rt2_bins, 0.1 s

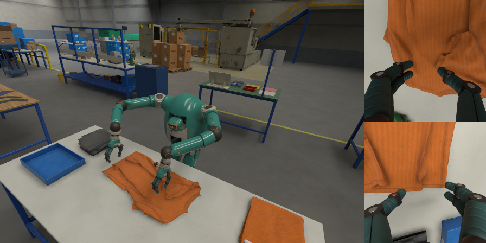R 567 -246 94, 21 1 -98, 98 1 21, 79, tips 0 -49 145, 12 47 147, -12 47 147. L 603 204 101, 17 -5 -98, -95 25 -18, 49, tips 0 34 146, 12 -32 147, -12 -32 147. Base. Camera 1189 656 909, -78 -44 -45, -52 86 5

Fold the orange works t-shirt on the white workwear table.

0 128 128 128 128 129 128 94 128 128 128 128 128 128 128 128 128 128 128 128 128 128 128 155 128 128 128 128 128 128 128 128 128 129 128 128
